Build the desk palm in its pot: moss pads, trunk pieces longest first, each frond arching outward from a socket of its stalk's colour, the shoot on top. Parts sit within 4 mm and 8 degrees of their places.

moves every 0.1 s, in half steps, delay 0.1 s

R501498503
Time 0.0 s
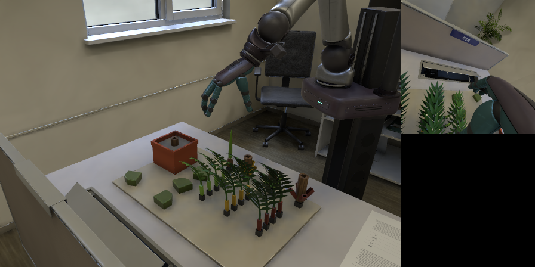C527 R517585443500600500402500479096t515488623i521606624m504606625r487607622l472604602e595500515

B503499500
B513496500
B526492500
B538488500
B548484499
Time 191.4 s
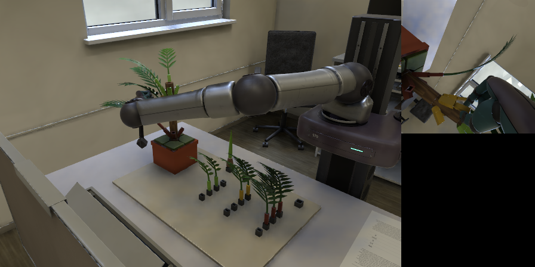C527 R463605506564511576423516562001t516535624i516558625m506545563r490543556l478542550e529566419

Rt500496500i499504500
hold
hold
hold
Ri500501500
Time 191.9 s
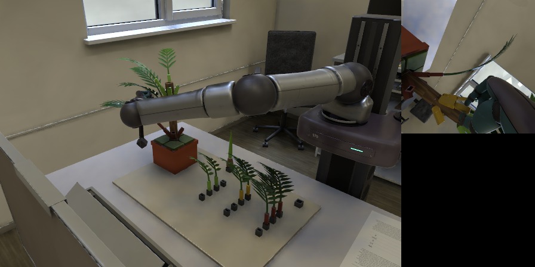C527 R463605506564511576423516562008t516531624i515562625m506545563r490543556l478542550e529566419

R498504493
R489514482
R482522471
R479524466501500498500m500500501
R486518464502498494500t500499500i500501500m500500502r500498503l500499501
R503508459506496487500m500499507r500498506l501498505
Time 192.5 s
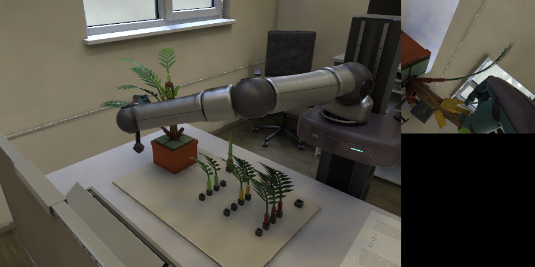C527 R460608502564511576424516562008t516531624i515563625m506545563r490543556l478542550e528569420

R523494447511494478500t500498500i500501500m500499504r500499505l500498504
R544480434516490469500m500499507r500500503l501499506
R565460428519488460500m500500505r500500502
R582440428524488451500m500500505r500500502l501500504
R589418438527492450500t500500501r500500502l500500502e584472409
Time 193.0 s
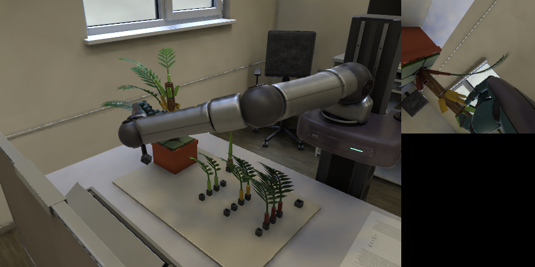C527 R465606491560494580424524560010t516529624i515564625m507543571r490541562l479539557e534570411

R590400455527496450500m500500502r500500502e584466420
R585382477525500454500r500500502l500500501
R579370496522502457500
R573364509521502461500
R567366513520502462500r500499501
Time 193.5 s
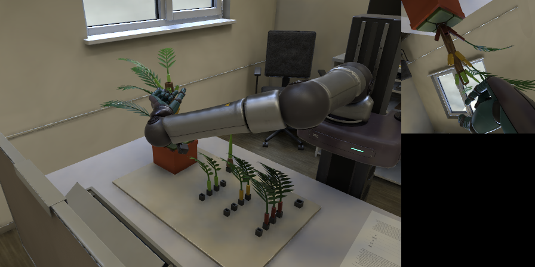C527 R484580482548457577434540564010t515529625i515564625m507543574r490541565l478539560e554558393

R560378515517504466500
R550396514515504471500
R538420512511504478500
R526444510509502486500
R515468507505500491500
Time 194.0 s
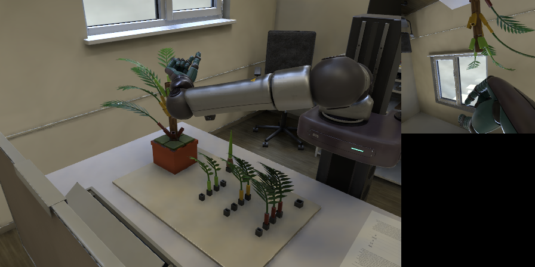C527 R494558484538440570444545569010t515529625i515564625m507543574r490540566l478539560e562549390

R509484505
hold
hold
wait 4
R499500504
hold
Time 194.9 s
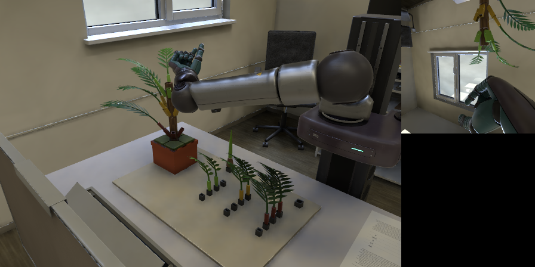C527 R495554484536437569446546570010t515529625i515564625m507543574r490540566l478539560e564547390

hold
R501500503
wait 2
R501496503
R501484503e500490500
R501468503e500474500
R501450503e500458500
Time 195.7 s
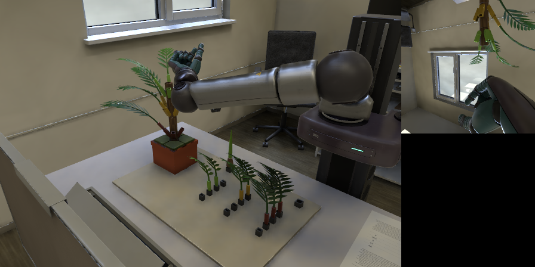C527 R495552485536437569446546570010t515529625i515564625m507543574r490540566l478539560e564546390

R501442503e500448500
R501440503e500444500
R501440503e500442500
R501442503e500444500
R501446503e500446500
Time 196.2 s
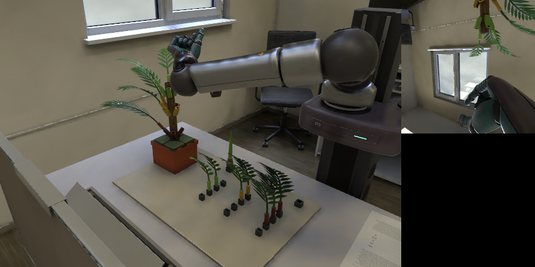C527 R495542485536437569446546570010t515529625i515564625m507543574r490540566l478539560e565536390

R501446503e500448500
R501450503e498450499
R501458503e496454499
hold
hold
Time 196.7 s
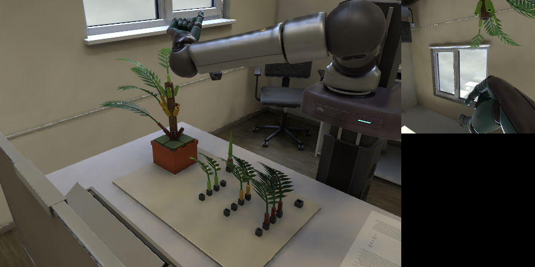C527 R495530485536437569446546570010t515529625i515564625m507543574r490540566l478539560e564524390

hold
hold
hold
hold
hold
B500497494
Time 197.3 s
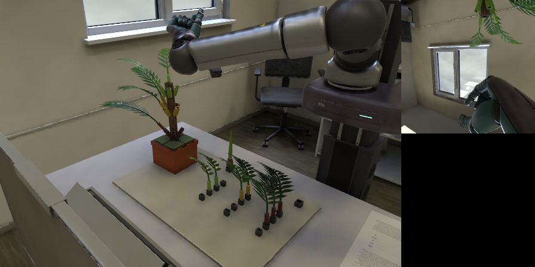C527 R495530485536437569446546570010t515529625i515564625m507543574r490540566l478539560e564524390

B499492481
B497486466
B495480452
B494476442
B494472433
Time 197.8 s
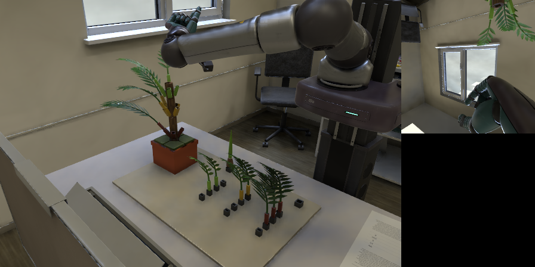C527 R493530507545437563456546577010t515529625i515564625m507543574r490540566l478539560e549524404

B493470428
B493469425
B493470426
B493472429
B493474436
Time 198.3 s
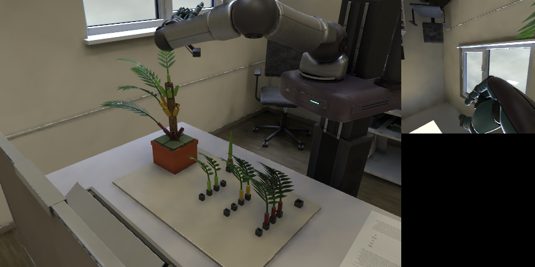C527 R499530553560437549478546586010t515529625i515564625m507543574r490540566l478539560e525524438

B495478446
R503498499 B497483459
B498489473
B499495487
hold
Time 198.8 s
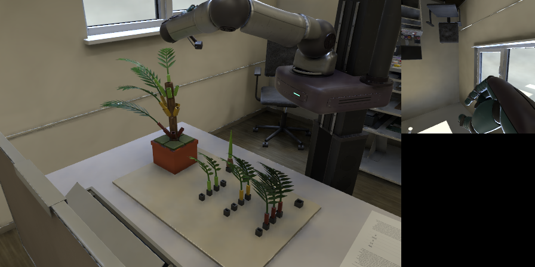C527 R506530575566437541490546588010t515529625i515564625m507543574r490540566l478539560e517524457

hold
hold
hold
hold
R502506494500500494500
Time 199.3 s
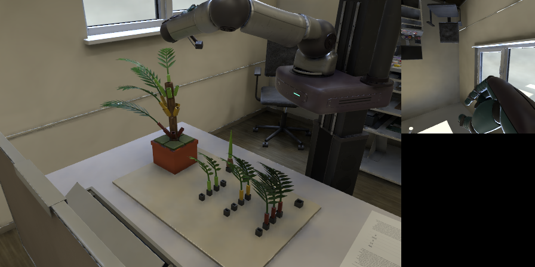C527 R506529574566437541490546588010t515529625i515564625m507543574r490540566l478539560e517524457

R501512484499500485500
R498526468496498472500
R498536453496496459500
R498546441496496446500
R497554430495496437500
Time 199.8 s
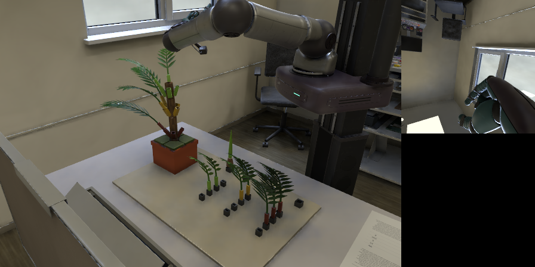C527 R505535567550425543498549587010t515529625i515564625m507543574r490540566l478539560e519528451

R497558425495496431500
R498560422496494427500
R498564422497494424500
R498564420500492422500
R498566422500492420500
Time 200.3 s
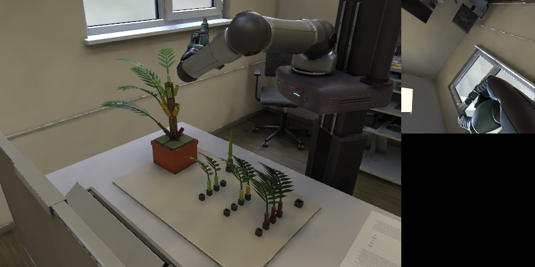C527 R502547551503411546521546586010t515529625i515564625m507543574r490540566l478539560e529537437

R499566424501490418500
R500566429503488419500
R501566431505486420500
R500566433507486420500
R500566433507484420500
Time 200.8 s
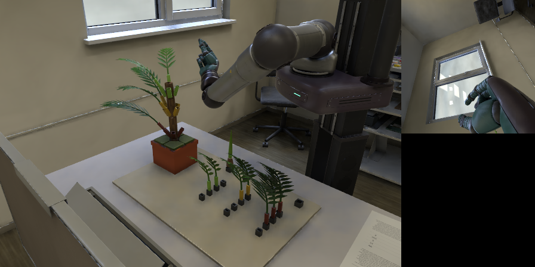C527 R500560536453423543534528589010t515529625i515564625m507543574r490540566l478539560e540541428

R498566434507484420500
R498566434507482420500
R497566436507480420500
R499568437509478421500
R499568437508476423500
